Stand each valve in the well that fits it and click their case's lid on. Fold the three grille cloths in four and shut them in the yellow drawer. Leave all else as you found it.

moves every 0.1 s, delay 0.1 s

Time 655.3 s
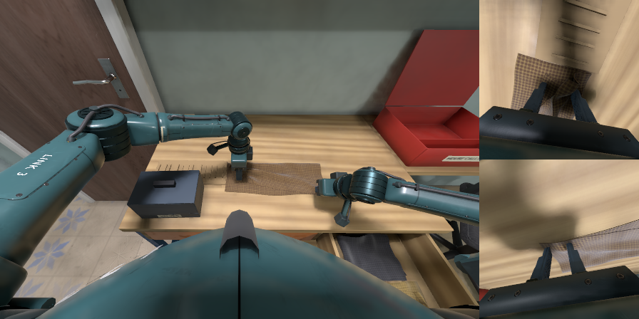C549 R574627325504587548400500507030e630556258 L501629343500600500499500600058e437552309 E500549

L500501498500500500506
L500501498
L500501497500500500505
L500501497
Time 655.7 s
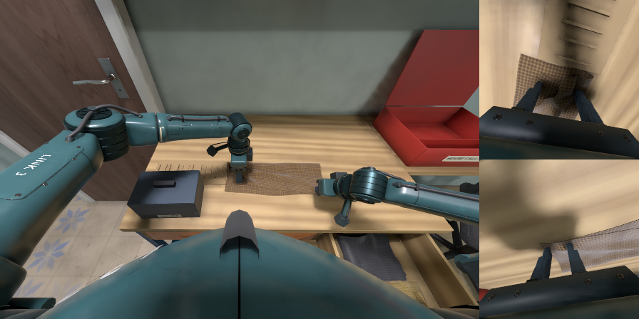C549 R574627325504587548400500507030e630556258 L501629342501600500499500600069e436552309 E500549

L500501497499500501505
L500501497
L500500498500500500505
L500500498
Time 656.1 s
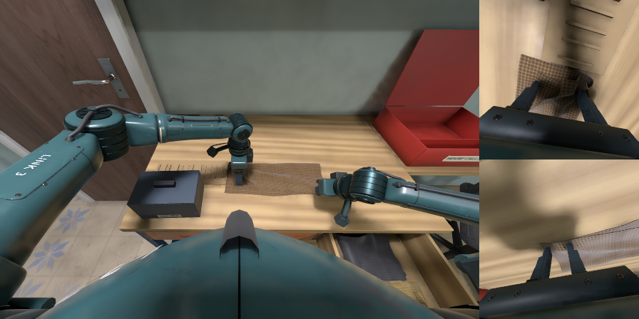C549 R574627325504587548400500507030e630556258 L501629341500600500499500600079e436552309 E500549

L500501498500500500504
L500501497
L500500497500500500505
L500500497
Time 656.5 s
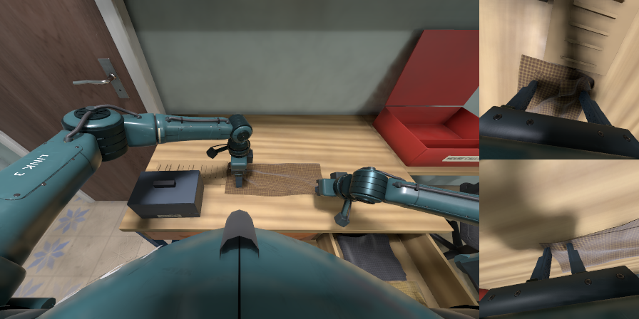C549 R574627325504587548400500507030e630556258 L501629340500600500499500600087e435552309 E500549

L500501498500500500505
L500501498
L500501497500500500505
L500501497
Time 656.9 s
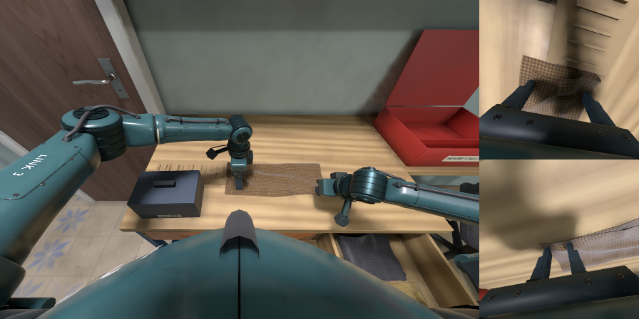C549 R574627325504587548400500507030e630556258 L501629338500600500499500600097e435552309 E500549

L500501498
hold
L500500499
hold
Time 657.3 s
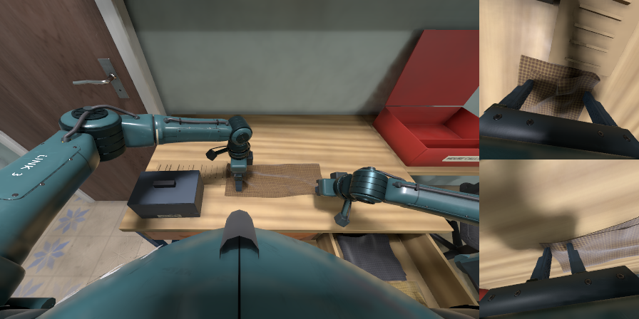C549 R574627325504587548400500507030e630556258 L500629338500600500499500600097e434552309 E500549

hold
hold
L501501501499500500500
L501502501498500500500
L500502500
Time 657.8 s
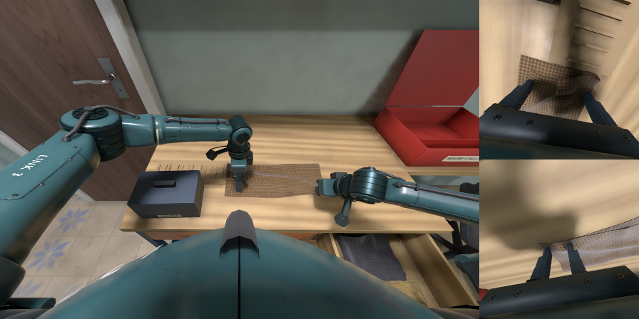C549 R574627325504587548400500507030e630556258 L501629338500600499499501600097e435552309 E500549

hold
hold
hold
L500502499499500500503
L500502498499500500506
